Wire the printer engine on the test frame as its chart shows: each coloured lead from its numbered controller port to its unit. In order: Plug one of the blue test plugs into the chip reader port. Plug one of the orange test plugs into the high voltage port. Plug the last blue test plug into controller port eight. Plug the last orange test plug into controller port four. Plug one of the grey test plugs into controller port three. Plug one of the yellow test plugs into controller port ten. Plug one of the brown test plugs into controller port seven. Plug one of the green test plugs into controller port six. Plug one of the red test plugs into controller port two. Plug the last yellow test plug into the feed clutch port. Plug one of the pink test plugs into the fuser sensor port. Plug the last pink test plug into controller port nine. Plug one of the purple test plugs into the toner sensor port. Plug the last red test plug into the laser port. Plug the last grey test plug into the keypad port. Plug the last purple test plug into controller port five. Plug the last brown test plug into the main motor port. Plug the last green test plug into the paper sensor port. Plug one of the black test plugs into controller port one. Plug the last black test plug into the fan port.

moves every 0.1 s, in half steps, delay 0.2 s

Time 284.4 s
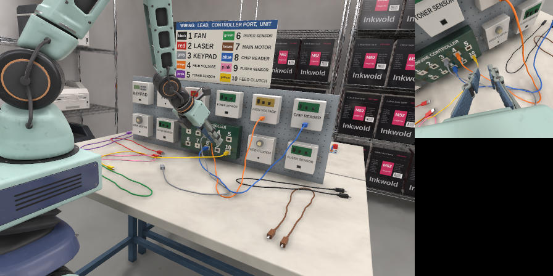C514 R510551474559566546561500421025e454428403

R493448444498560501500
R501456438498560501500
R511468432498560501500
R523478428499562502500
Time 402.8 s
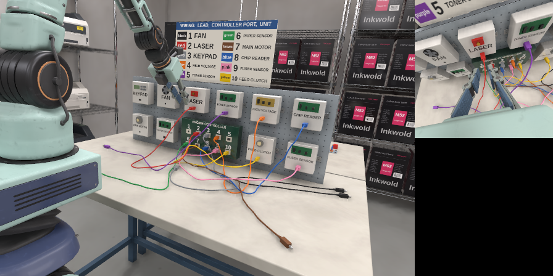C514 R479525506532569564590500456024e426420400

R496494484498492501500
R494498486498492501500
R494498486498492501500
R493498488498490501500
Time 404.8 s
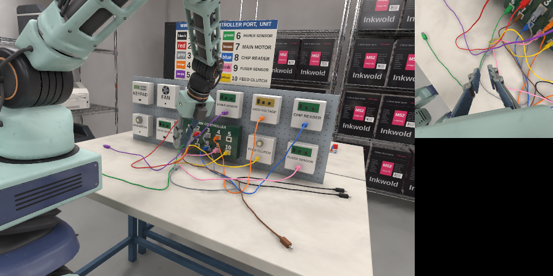C514 R486560458474591533577499564024e487451362

R513560450492470491500
R509544463495486494500
R505526476
R503514488
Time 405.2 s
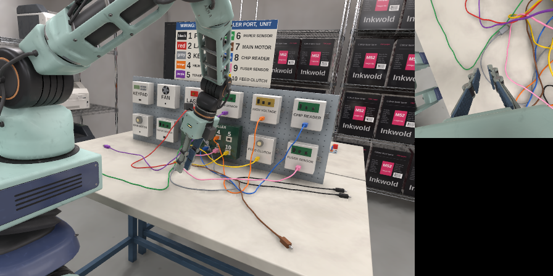C514 R489573447472594521560500580024e492458362

R501506496
hold
hold
R500500500500498500500
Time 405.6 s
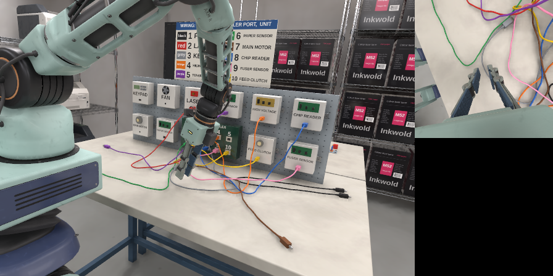C514 R489575445472594521560500580024e492458361

hold
hold
R500508500
R500518500
R500528500
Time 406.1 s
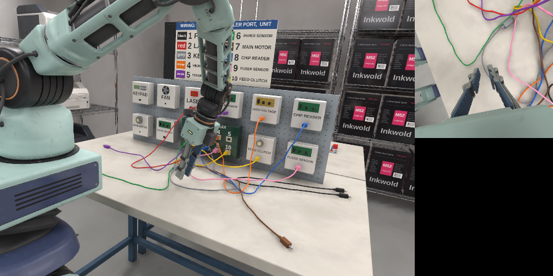C514 R489575445472594520559500580024e492459362

R500534500e513520506
R501530498e511518505
R500520500e507510504
Re503502503
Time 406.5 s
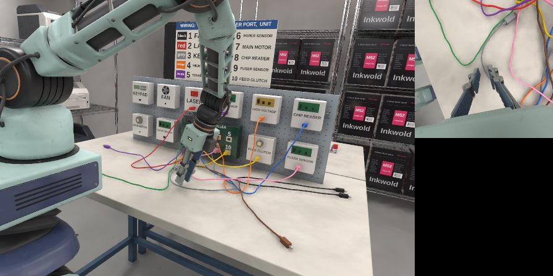C514 R489582445472594520559500581024e495463363

hold
hold
hold
R500500500500500500476
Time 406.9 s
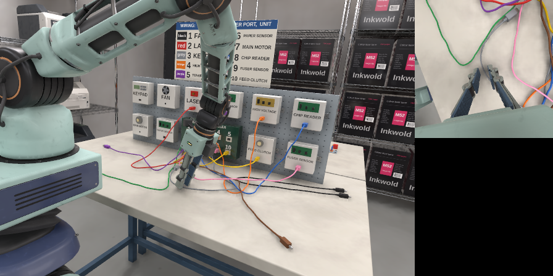C514 R489583445472594520559500580024e496463363

hold
hold
hold
hold
hold
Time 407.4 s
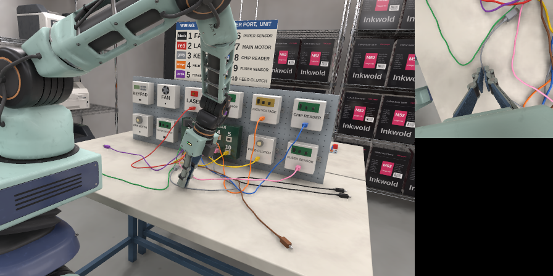C514 R489583445472594520559500580000e496463363

hold
hold
R504498493
R511494482500502500500
R521492464500508500500
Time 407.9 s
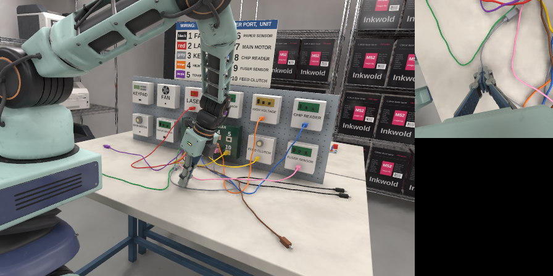C514 R489583445472594520559500581000e495463363

R531494444500518500500
R537496431500524500500
R538498428500528500500
R536500427500530500500e466490438
